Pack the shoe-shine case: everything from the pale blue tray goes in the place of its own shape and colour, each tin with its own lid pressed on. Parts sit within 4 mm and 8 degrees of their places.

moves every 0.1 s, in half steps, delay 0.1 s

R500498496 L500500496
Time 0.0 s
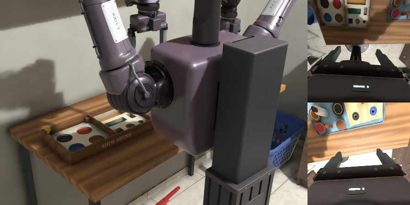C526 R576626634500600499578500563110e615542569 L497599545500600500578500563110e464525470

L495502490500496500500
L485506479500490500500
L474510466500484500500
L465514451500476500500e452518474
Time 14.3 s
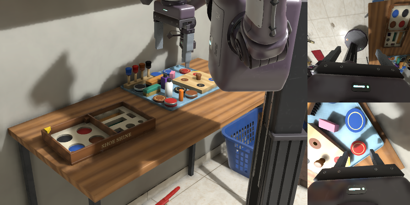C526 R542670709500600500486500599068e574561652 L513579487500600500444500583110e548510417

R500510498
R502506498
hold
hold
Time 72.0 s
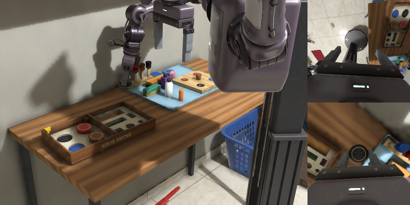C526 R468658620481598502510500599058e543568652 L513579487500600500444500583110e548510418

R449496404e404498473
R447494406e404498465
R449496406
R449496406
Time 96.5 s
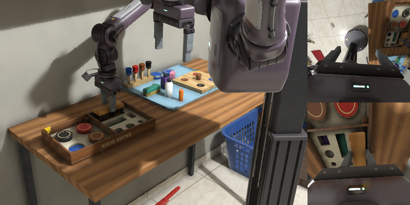C526 R459667579500600500433500574041e503567628 L513579487500600500444500583110e549510418

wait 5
R502498500
hold
hold
R502500500
R502504500500502500500
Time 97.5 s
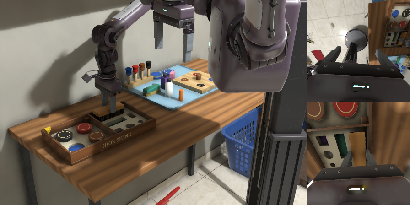C526 R459668579500600500433500574041e503567628 L513579487500600500444500583110e549510418

R504510500
R502516500
R500520500
R502518498
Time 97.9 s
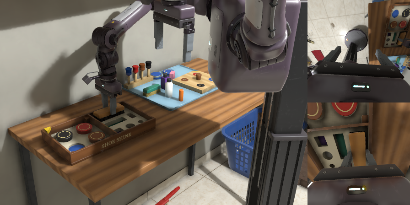C526 R459671579500600500434500575041e503569628 L513579487500600500444500583110e549510418

R502510498
hold
hold
hold
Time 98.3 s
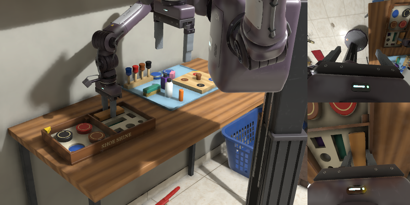C526 R459673579500600500433500575041e502569628 L513579487500600500444500583110e548510418

R502502498500500500510
R502502498500500500504
R502498498
R500484502
R498466506
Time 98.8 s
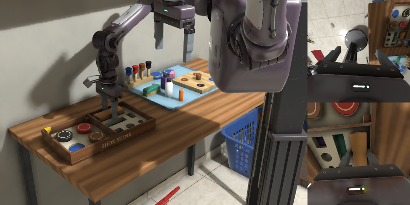C526 R459672579500600500433500575045e503569628 L513579487500600500444500583110e548510418

R504454504500502500500
R509446513502504502500e511476515
R524460534500510502500e530478532
R540480559500516500500
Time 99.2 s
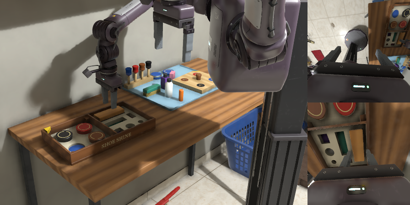C526 R460663581499600500435499576045e505566630 L513579487500600500444500583110e548510418

R551490576500520498500
R554492584500522500500
R554494586500524500500
R554494584500524500500
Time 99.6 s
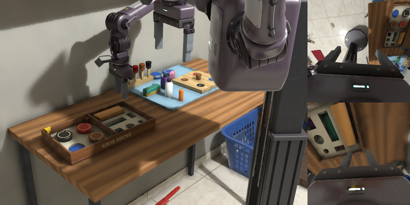C526 R472661601500600500450500587045e525565645 L513579487500600500444500583110e548510417

R554492582500522500500
R556492582500522500500
R554492584500524500500
R554492584500524500500
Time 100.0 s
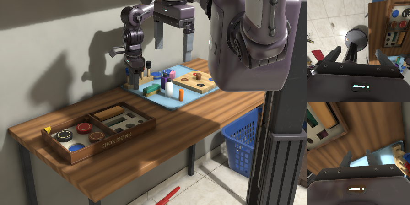C526 R484659620500600500467500594045e546566652 L513579487500600500444500583110e548510417

R554492584502522500500e584510506
R554492584502524500500e580512502
R554494582500524500500e574514497
R556494582500522500500e567504495
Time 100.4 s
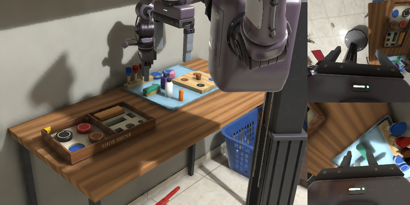C526 R496658640499600500485500599045e565568653 L513579487500600500444500583110e548510418

R556492584500522500500e557492494
R554492584500524500500e547476493 Le498500502
R554494584502524500500e537466493 Le498500502
R554496584502524500500e525458492
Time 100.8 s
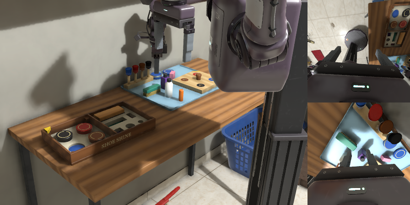C526 R507657659500600500503500600045e577564651 L513579487500600500444500583110e548510418

R554500584500524500500e517468493
R554506584500522500500
R552514582502522500500
R549524576502520500500
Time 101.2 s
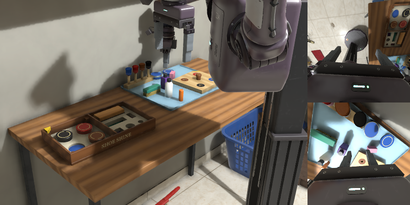C526 R518658676500600500518500598045e580559650 L513579487500600500444500583110e548510418

R538536555500516500500
R524542532500510500500
R509532513
R504518502
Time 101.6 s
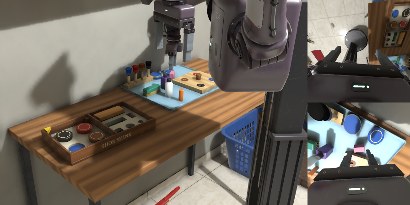C526 R524667687500600500529500596045e578560651 L513579487500600500444500583110e548510417

hold
R502500498
hold
hold
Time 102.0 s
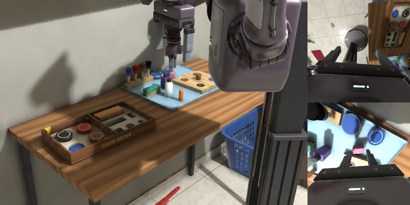C526 R524668687500600500528500596045e577560651 L513579487500600500444500583110e548510417

hold
R500498498500500500503
hold
R502504496
R504514498
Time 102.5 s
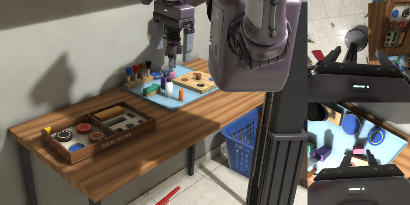C526 R524668687500600500528500596048e577560651 L513579487500600500444500583110e548510417

R502522498
R502524498
R502520498
R502510498
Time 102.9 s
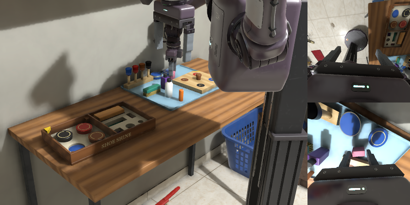C526 R524674687500600500528500596048e574561652 L513579487500600500444500583110e548510417

R502504498
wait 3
R502498498500500500496
hold
hold
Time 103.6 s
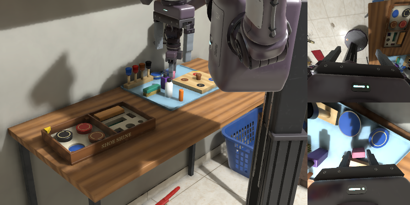C526 R525675687500600500528500596048e574561652 L513579487500600500444500583110e548510417

hold
R500498498502500500496
hold
R502498498500500500496
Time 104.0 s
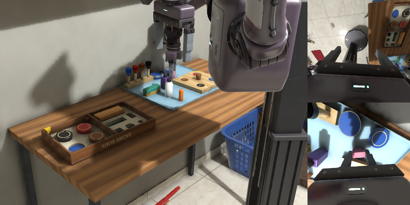C526 R524675687500600500528500596040e574561652 L513579487500600500444500583110e548510417

hold
hold
R502498498500500500496
R502486498
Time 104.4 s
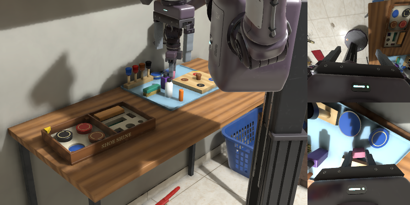C526 R524675687500600500528500596038e574561652 L513579487500600500444500583110e548510417

R502468498
R499446490500498500500e525496494
R492428473500494500500
R482428451500488500500
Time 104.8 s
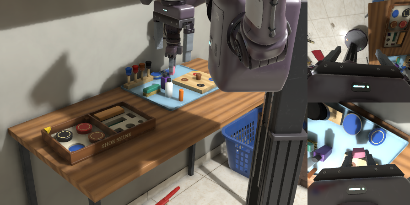C526 R524666686500600500527500596037e578560651 L513579487500600500444500583110e548510417

R473440426500480500500
R464452411500476500500
R461464407498474500500e498486500
R461476403498474500500e484496505
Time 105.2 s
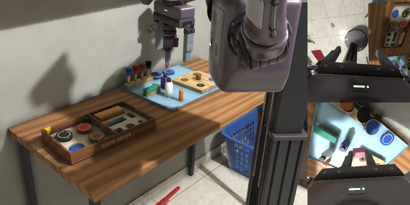C526 R517654669500600501512499599037e583557649 L513579487500600500444500583110e548510418

R461488401500474500500e479510509
R459496401500474502500e469514510
R461502399498474500500e459516513
R461502399498472500500
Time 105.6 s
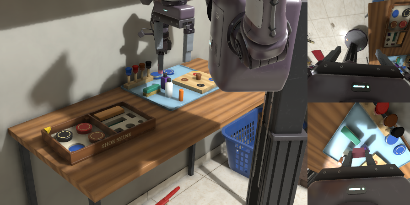C526 R507652644500600500489500599037e576559651 L513579487500600500444500583110e548510418

R459502401500472500500
R461504401500474500500
R461504399500474500500
R461504399500472500500
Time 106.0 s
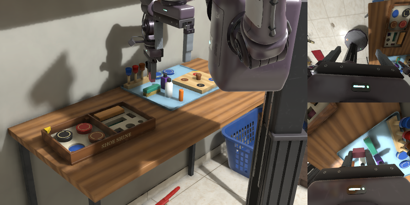C526 R498653622500600500468500595037e560563654 L513579487500600500444500583110e548510418

R459504399500472500500
R461504401500474500500
R459504401500474500500
R459504399498472500500e394524466
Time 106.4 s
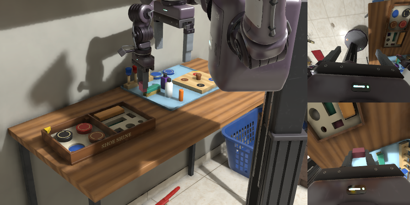C526 R488654600500600500449500586037e538570650 L513579487500600500444500583110e548510418

R461506399498472500500e393506456
R466514413500478502500e407494455
R476530438500484502500e431490461
R489534463500490502500e454496469
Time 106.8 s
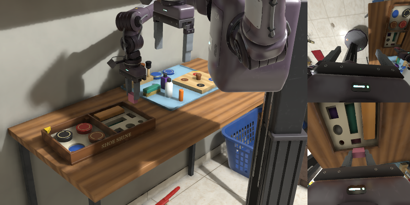C526 R480659581500600500435500576037e518570641 L513579487500600500444500583110e548510418

R497524488e479498484
R502514498e494502496
R502504500e498504498
R502500500
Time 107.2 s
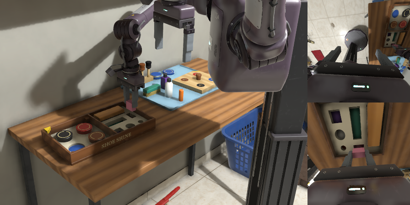C526 R480663579499600500433500575037e515570639 L513579487500600500444500583110e548510418

hold
hold
R502504500500498504500
R504510500497498510500
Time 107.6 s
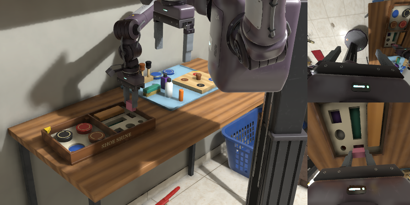C526 R480663579498600500433499574037e516570640 L513579487500600500444500583110e548510418

R504512500495500514500
R504514500495500516500
R504514500497500516500
R504512500497500514500
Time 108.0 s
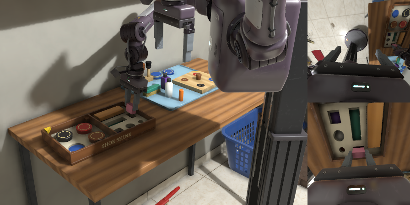C526 R480666580489599497433495574037e520571642 L513579487500600500444500583110e548510418

R502506500497500508500
R504502498498500504500
R502500498500500502500
hold
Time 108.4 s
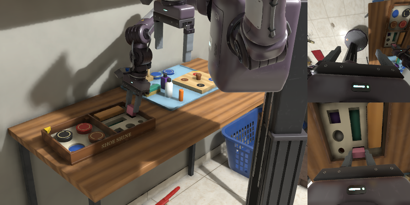C526 R481668580483598495433492574037e524572644 L513579487500600500444500583110e548510418

hold
hold
R502500500500500502500
R502504500
R504504498
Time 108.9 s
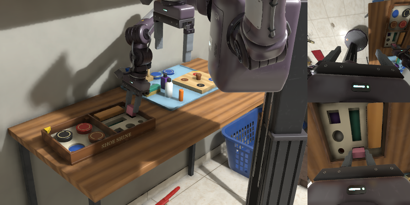C526 R480668580483598495434492574037e524572644 L513579487500600500444500583110e548510418

R506502498
R504502498500500494500
R500506498503500488500
R498510498505500482500
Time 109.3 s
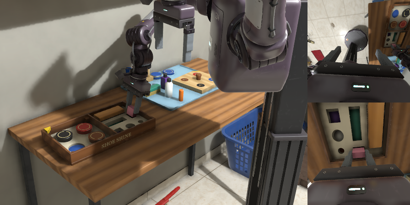C526 R481669580486599496433494574037e521573643 L513579487500600500444500583110e548510418

R496514500506500478500
R498514500505500482500
R500512500
R502506500502500498500
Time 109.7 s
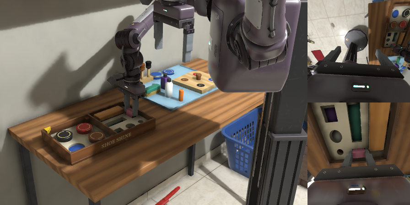C526 R480673580499600500433500574037e514574638 L513579487500600500444500583110e548510418

hold
R502498498
hold
R500500500500500500510
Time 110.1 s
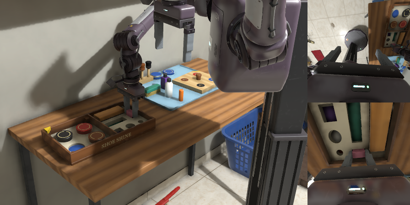C526 R480673579499600500433499574037e514574638 L513579487500600500444500583110e548510418

R502500500500500500506
hold
R502498498
hold
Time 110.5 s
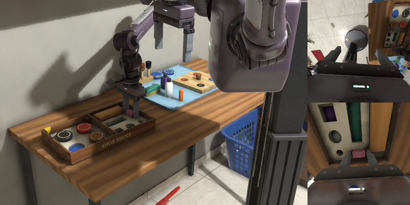C526 R480673579500600500433500574045e514574638 L513579487500600500444500583110e548510418

hold
R502496500
R502482500
R502464500
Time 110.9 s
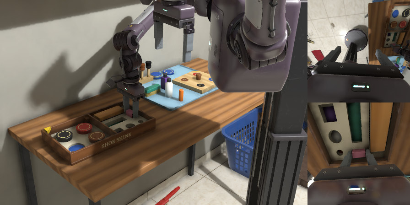C526 R480673580500600500433500574043e514574638 L513579487500600500444500583110e548510418

R504450504500502502500
R507448515502504502500
R517462543502512502500
R527480572502520504500
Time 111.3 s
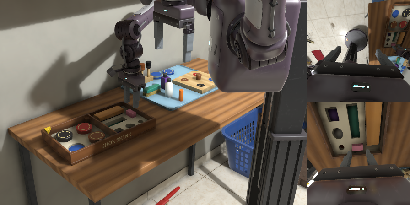C526 R481662584498600501436498577043e520570643 L513579487500600500444500583110e548510418

R532490591502526506500
R535492597502528506500
R535490599502528506500
R535490599503528508500
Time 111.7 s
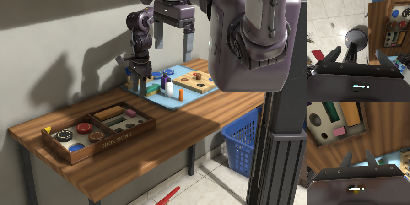C526 R487660603494600503452495587043e537568650 L513579487500600500444500583110e548510418

R535492597503528508500
R535492597501528508500
R533490597499528508500e596494497 Le498498502
R533490597499526508500e593500489
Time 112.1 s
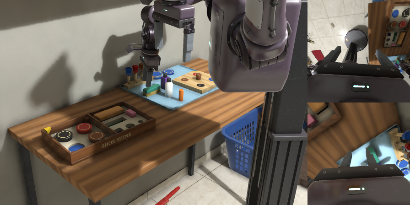C526 R496658628489599506475492596043e567565653 L513579487500600500444500583110e548510418

R533490597501526508500
R535490597501528508500
R533490597499528508500
R533492597499528508500e553502482
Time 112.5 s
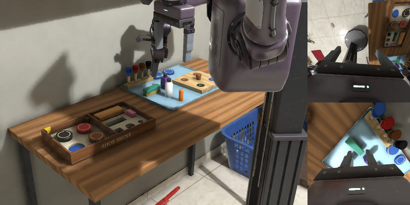C526 R503656651484598508496491600043e584564649 L513579487500600500444500583110e548510418

R535494597499528510500
R535496597499526510500
R533506597499526508500
R531518595499526510500e512508497
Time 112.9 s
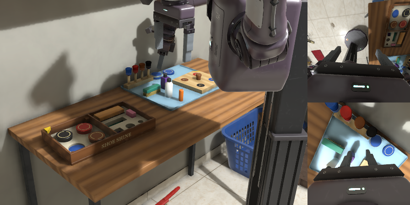C526 R510656673479597511518493598043e592564646 L513579487500600500444500583110e548510418

R533522595497526510500e504512496
R535524595497526510500e498512500
R533526593497526510500e490516505
R532528589497526510500
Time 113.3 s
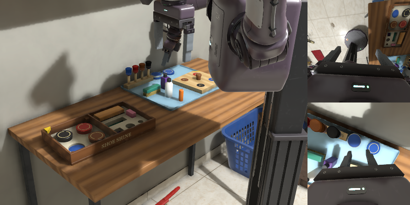C526 R517662695474596513538498593043e592567646 L513579487500600500444500583110e548510418

R523536566500520506500
R515542539500512504500
R507532517
R504518502
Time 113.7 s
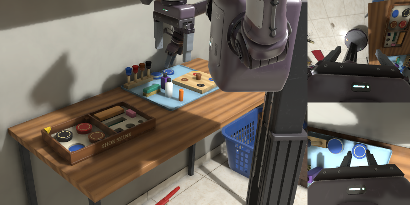C526 R520671705472595514547500588043e587570648 L513579487500600500444500583110e548510417

R502506496
R502500498
hold
hold
R502498498500500500525
